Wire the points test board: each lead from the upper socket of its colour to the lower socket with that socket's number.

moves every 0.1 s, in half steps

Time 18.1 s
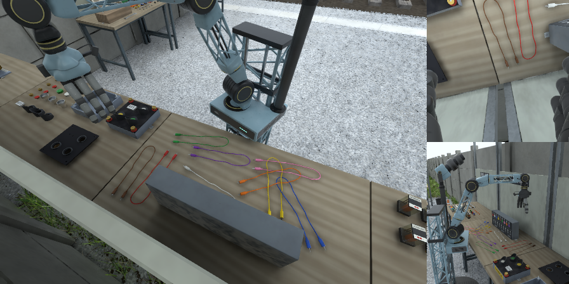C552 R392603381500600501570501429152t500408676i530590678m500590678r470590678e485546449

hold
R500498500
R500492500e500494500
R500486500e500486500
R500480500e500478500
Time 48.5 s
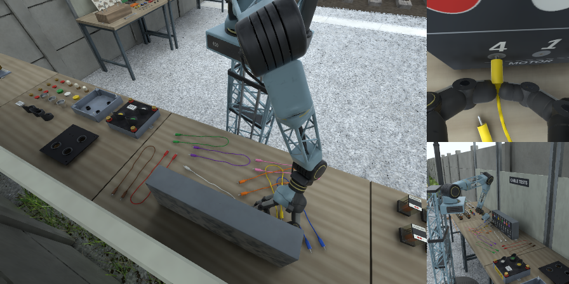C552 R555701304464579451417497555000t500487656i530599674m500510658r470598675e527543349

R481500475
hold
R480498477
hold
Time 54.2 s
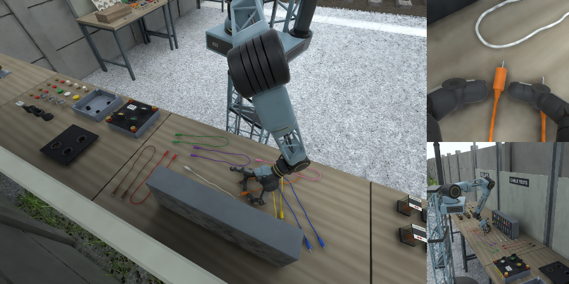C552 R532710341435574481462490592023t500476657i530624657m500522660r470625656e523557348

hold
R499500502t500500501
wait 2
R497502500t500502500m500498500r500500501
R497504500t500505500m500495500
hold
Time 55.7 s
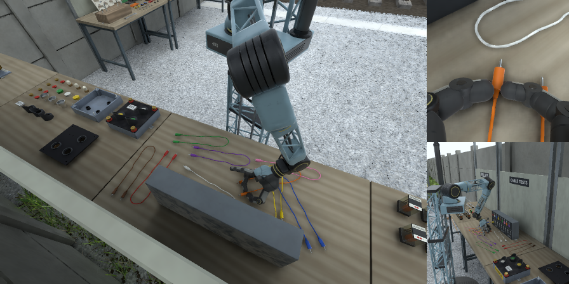C552 R532711341435574481462490592007t500483658i530624657m500514660r470625657e523557348

R502484501t500506496i500494505m500486492r500494505
R505474504t500507496i500492506m500486492r500493506
R509468504t500509495i500492506m500485492r500492506
R512458504t500508496i500492506m500487494r500492506
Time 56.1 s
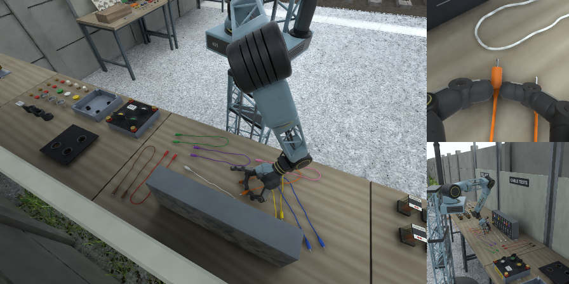C552 R533706342435574481462490592006t500482658i530616663m500512660r470618663e523553348

R512454504i500492505m500488494r500492506
R506470505500502500500i500492505r500492505
Ri500492505r500492505
Ri500492505r500492505
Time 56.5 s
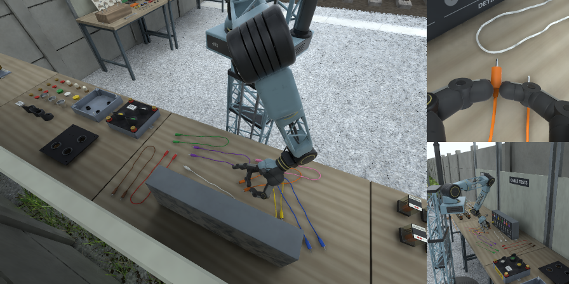C552 R535700343435574481463491592006t500482658i530607669m500512660r470608670e523547349

Ri500492504r500492505
R497498500500498500500i500492504r500492504
R486490502497490500500i500492504r500495502
R472482501497480500500
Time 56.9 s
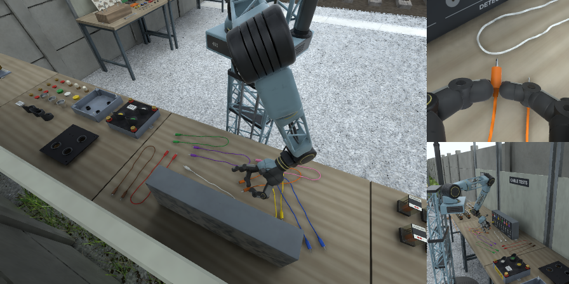C552 R534699342436574479460491591006t500482658i530598674m500512660r470599675e523546349

R448484493497472500500r500496501
R426492481496468499500
R418500475496464499500t500509495m500487493
R421500475496462499500t500510494m500485491
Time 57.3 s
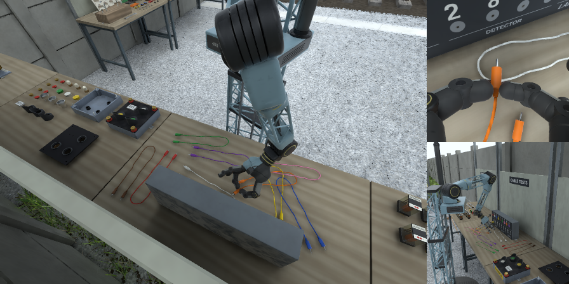C552 R520697339443573463440493580006t500482658i530595676m500512660r470595676e516540350

R434496485496464499500t500512493m500482489
R449492494496464499500t500514491m500480487
R469492504496466499500t500515490m500478485
R487494510497470500500t500517489m500475483
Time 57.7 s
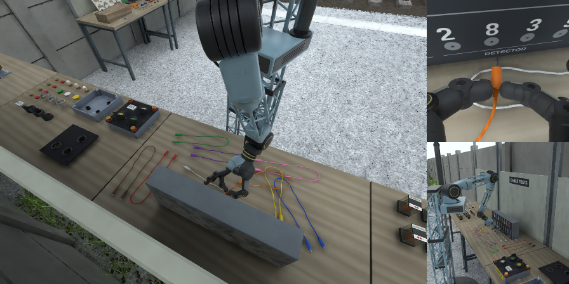C552 R510696337455572447421496561006t500482658i530594676m500512660r470594676e507537352

R492502504498478499500
R494508495498484499500t500514491i500499501m500480487r500499501
R495508494498490499500t500512493i500498501m500483490r500498501
Rt500508495i500497501m500489494r500497502
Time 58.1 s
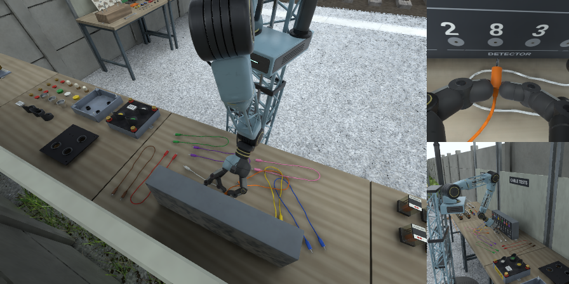C552 R509697336463572441414497550006t500482659i530594677m500511660r470594676e504538353

Ri500499500r500499501
R500498500
Ri500502499r500501499
hold
hold
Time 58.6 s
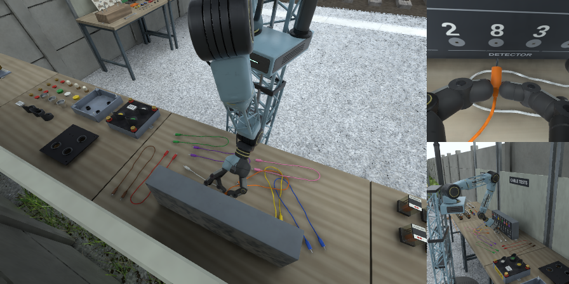C552 R509697336463572441414497550006t500482658i530593677m500512660r470593677e504538353

R498500499
R498500493
R496500489
R496500489
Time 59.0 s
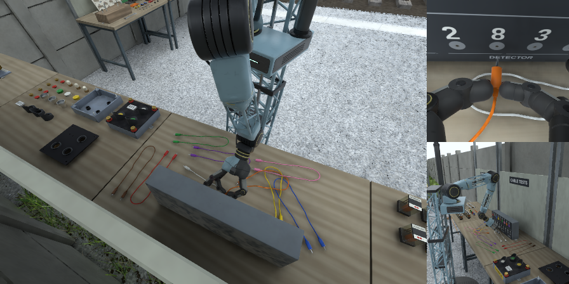C552 R508697334463572441414497550006t500482658i530594676m500512660r470593676e504538353

R494500491
R494500491
R493500490
R494498488
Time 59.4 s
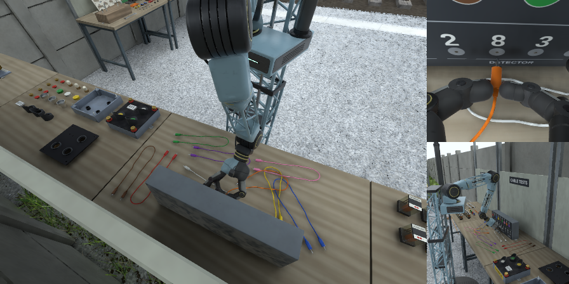C552 R507697332463572441414497550006t500482658i530594676m500512660r470593676e503537353

R494498491
R496500492
R496500492
R496500492
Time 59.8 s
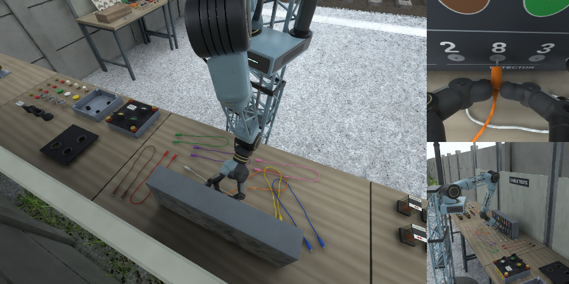C552 R506697330463572441414497550006t500482658i530594676m500512660r470593676e502537353

R495500494
R495500496500504500500
R495498496500508500500
Rt500510494i500501500m500486492r500501500
